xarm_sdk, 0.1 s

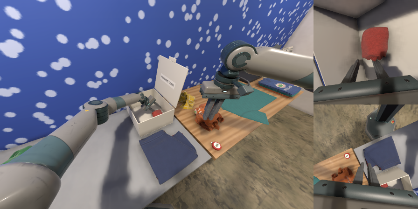R 477 -210 354, 0 0 -100, 0 100 0, 14. L 855 32 39, 34 -55 -77, -41 65 -64, 50. Base. Head 3 40. Camera 142 3 702, 76 4 -65, 5 -100 0
right.set_servo_cartesian([476.7, -210.2, 354.4, 179.9, 0.2, -180.0])
right.set_gripper_position(96)
left.set_servo_cartesian([854.8, 32.2, 39.1, -140.1, -0.3, -147.9])
left.set_gripper_position(331)
base.move(0.0, 0.0, 0.0)
head.move(3.0, 40.2)

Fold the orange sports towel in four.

right.set_servo_cartesian([476.8, -210.3, 354.3, 179.9, 0.2, -180.0])
left.set_servo_cartesian([867.5, 40.1, 40.2, -140.1, -0.2, -147.8])
base.move(-0.1, 0.1, 0.0)
head.move(2.9, 40.2)
